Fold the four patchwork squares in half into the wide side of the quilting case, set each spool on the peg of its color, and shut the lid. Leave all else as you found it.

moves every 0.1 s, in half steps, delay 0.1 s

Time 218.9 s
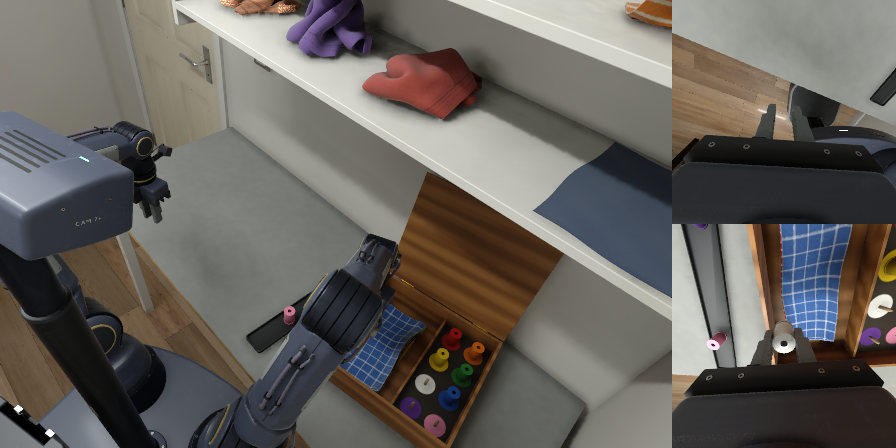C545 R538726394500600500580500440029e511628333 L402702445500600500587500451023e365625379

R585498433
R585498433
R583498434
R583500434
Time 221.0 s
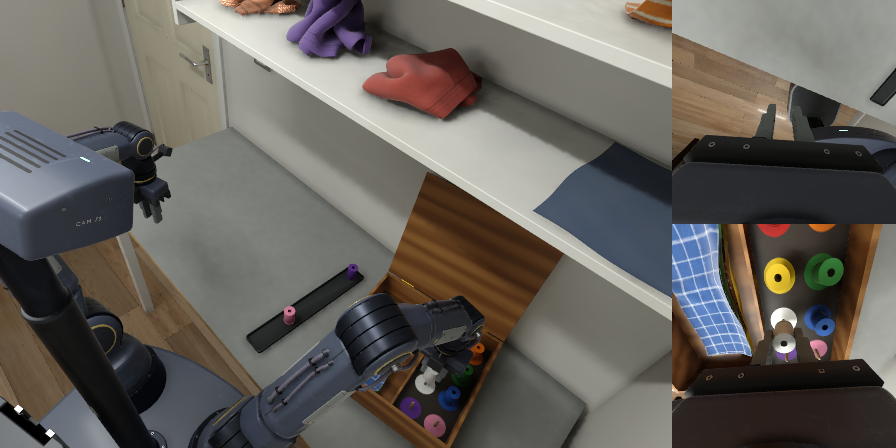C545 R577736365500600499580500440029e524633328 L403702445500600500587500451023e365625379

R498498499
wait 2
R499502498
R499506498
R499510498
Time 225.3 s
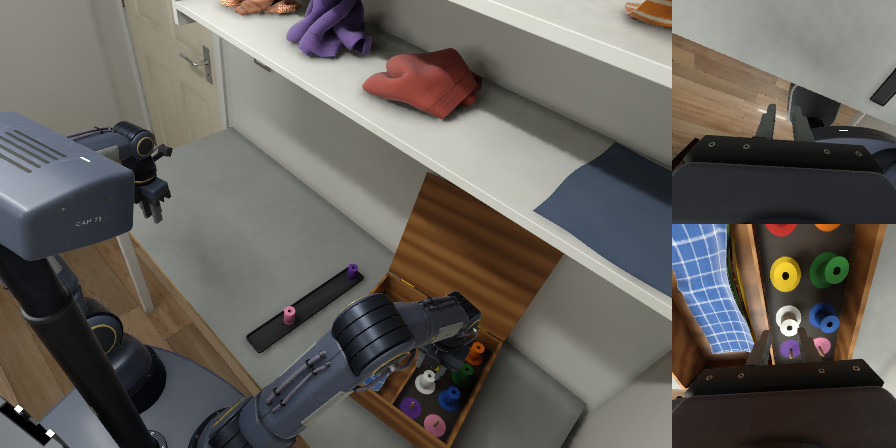C545 R573734367500600499580500440038e522632327 L403702445500600500587500451023e365625379

R415492546
R410496547
R408498548
R408498548
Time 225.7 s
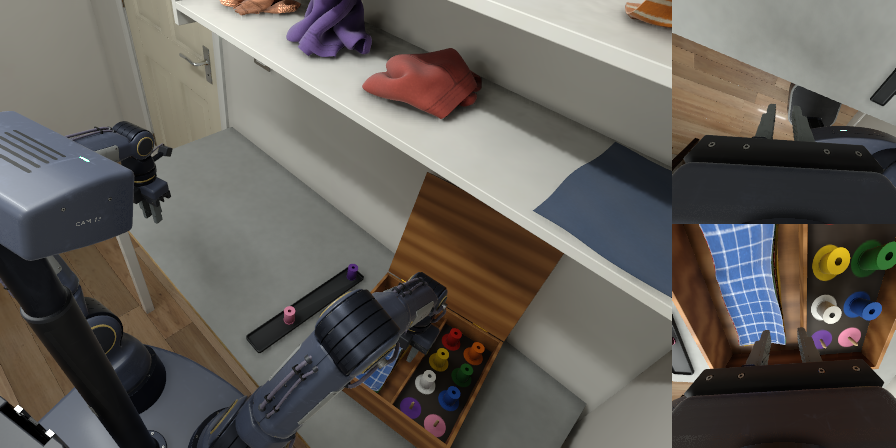C545 R557731376500600499580499440038e516629326 L403702445500600500587500451023e365625379

R410498547
R410498549
R410500547
R410500547
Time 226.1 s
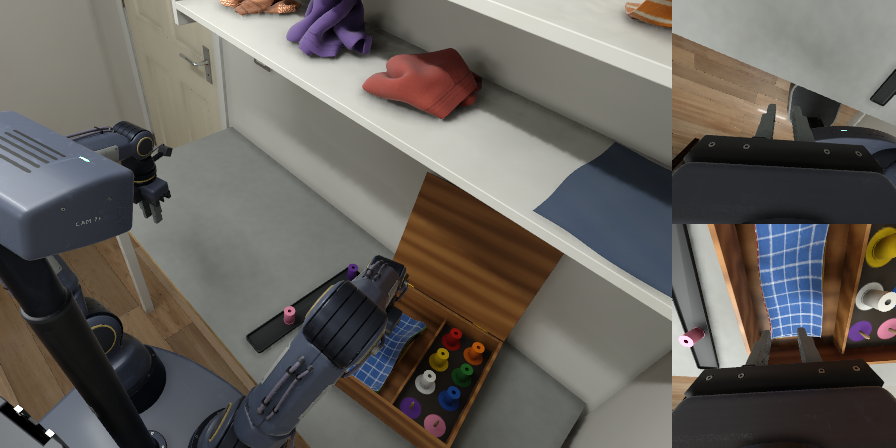C545 R538731386501600499580499440038e512627328 L402702445500600500587500451023e365625379

R410500547
R412498547
R410500547
R412500547
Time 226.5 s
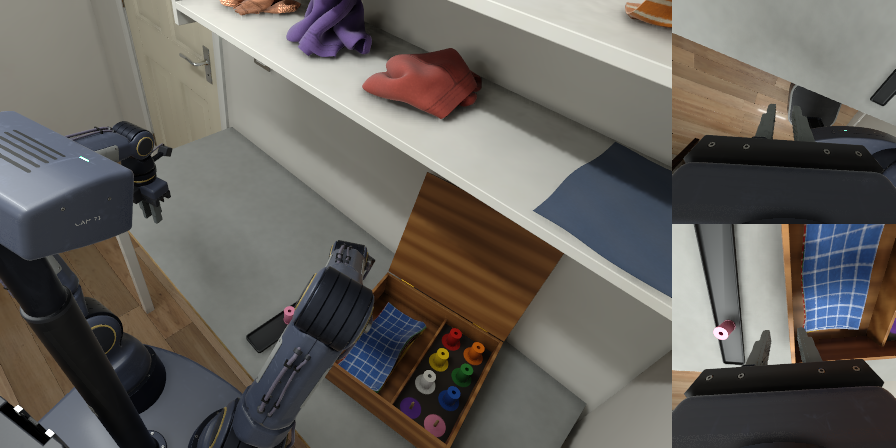C545 R519731396500600499580499440038e508627334 L402702445500600500587500451023e365625379

R412500547
R417508543
R426516539
R444528529
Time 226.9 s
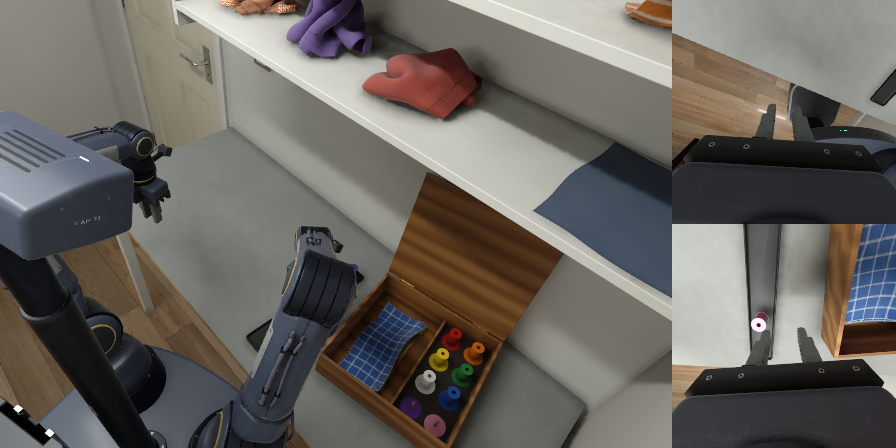C545 R501732406501600499580499440038e502627343 L402702445500600500587500451023e365625379

R458536521
R476540511
R489534505
R496524501
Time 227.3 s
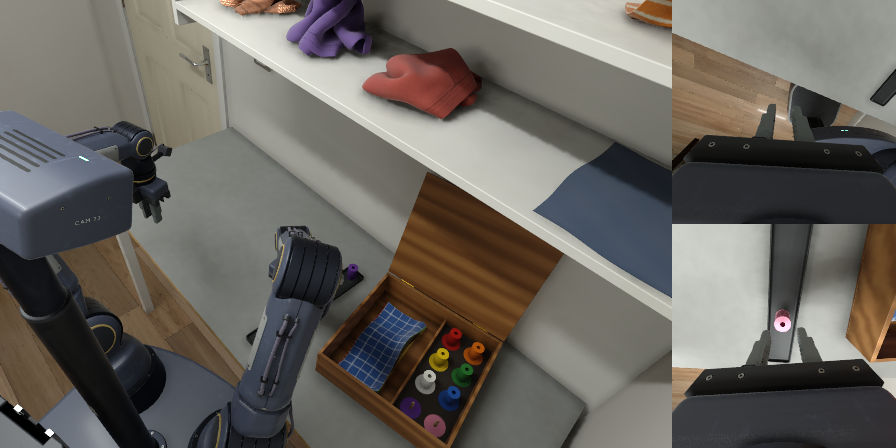C545 R492739411500600499580499440038e499630352 L402702446500600500587500451023e365625379

R499514498
hold
hold
hold
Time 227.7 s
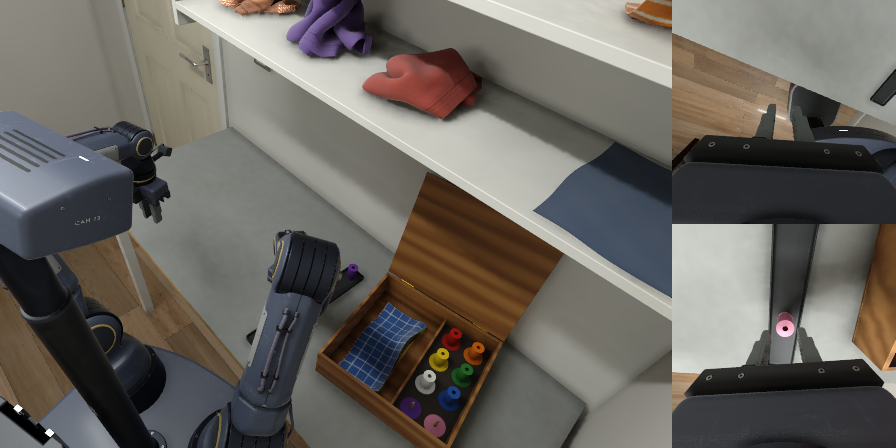C545 R491743412500600499580499440038e498631354 L402702445500600500587500451023e365625379

hold
hold
R501500498
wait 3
R501506498
R501514496
R501524496
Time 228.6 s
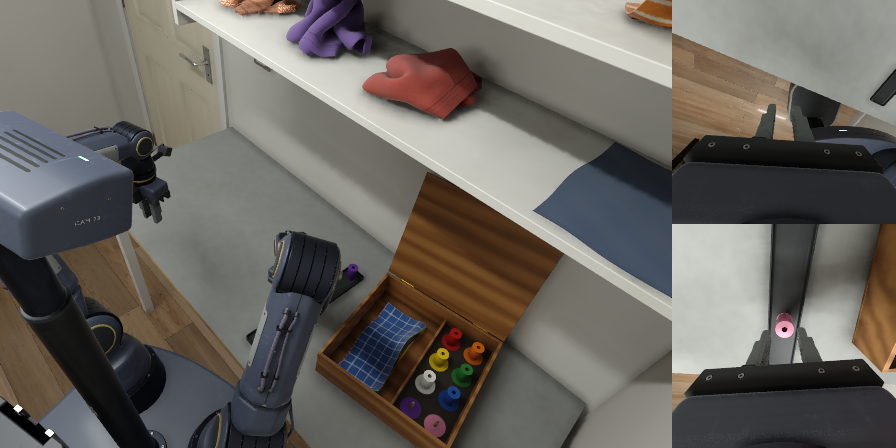C545 R491744411500600499580499440038e499631355 L402702445500600500587500451023e365625379

R501530498
R501534498
R499534498
R499526498
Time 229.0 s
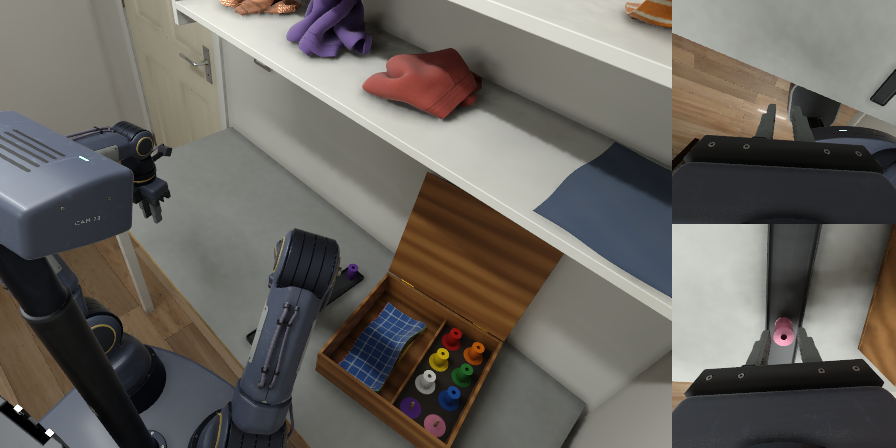C545 R492750411500600499580499440038e499634358 L402702445500600500587500451023e365625379

R499518498
R501508498
hold
hold
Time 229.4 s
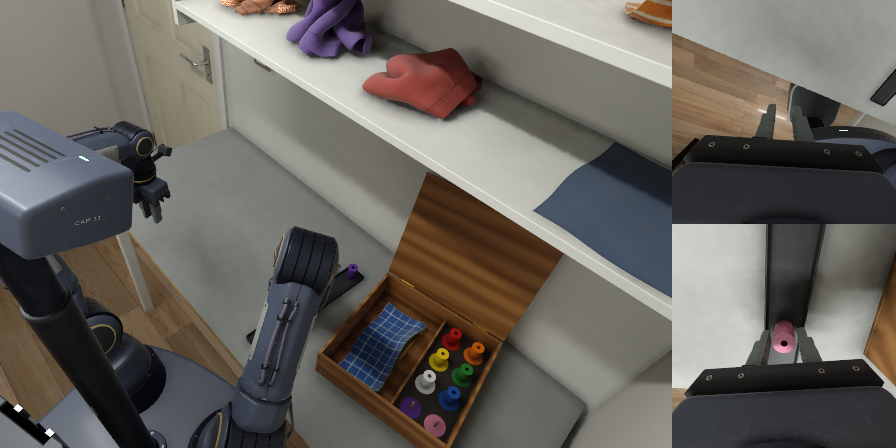C545 R492754411500600499580499440038e498635361 L402702445500600500587500451023e365625379

hold
R499498498500500500495
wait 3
R499500498500500500495
hold
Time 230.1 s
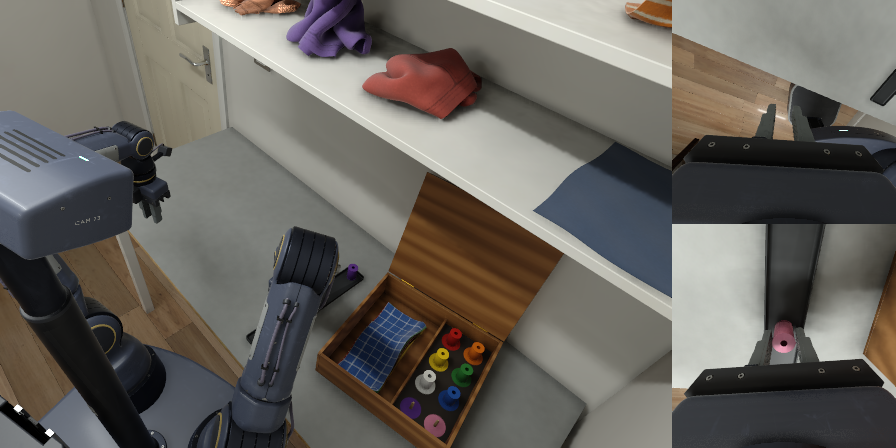C545 R491754411500600499580499440029e498635361 L402702445500600500587500451023e365625379

R499500498500500500495
hold
R499500498500500500495
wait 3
R501496498
R501490498
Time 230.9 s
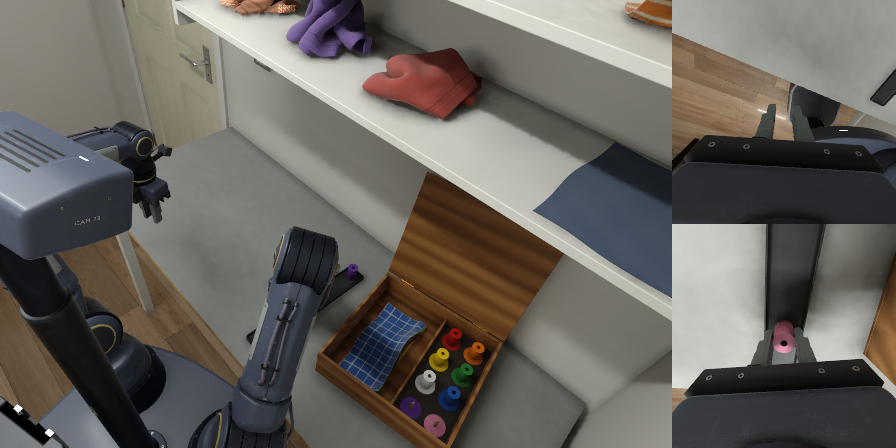C545 R491754411500600499580499440028e498635361 L402702445500600500587500451023e365625379

R501480498
R499470498
R500460500
R499450498
